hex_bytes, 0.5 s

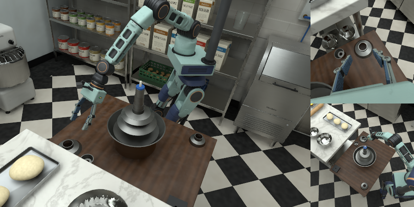R -270 726 758, -37 83 -43, -77 -2 63, 79. Base. Camera 866, 7 60 79, 99 -12 0

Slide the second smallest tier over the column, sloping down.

8AC844B1A77982B8A46E5800800800
